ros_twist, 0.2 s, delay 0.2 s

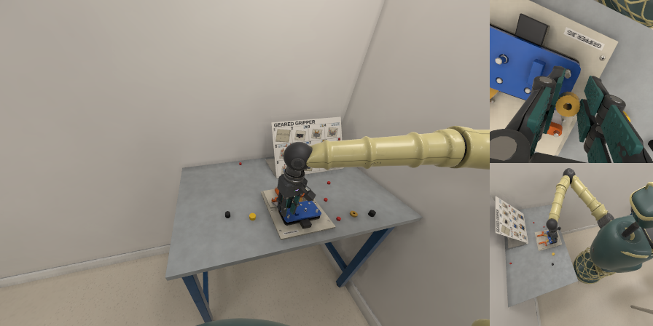R 559 -139 86, 1 1 -100, -35 94 0, 26. Base. Camera 138 3 576, 82 3 -57, 4 -100 0

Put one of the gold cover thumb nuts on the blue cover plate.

twist: {linear: {x: -0.012, y: -0.010, z: -0.002}, angular: {x: 0.00, y: 0.00, z: 0.00}}
gripper: {position: 0.000}
cmd_vel: {linear: {x: 0.000, y: 0.000}, angular: {z: 0.00}}
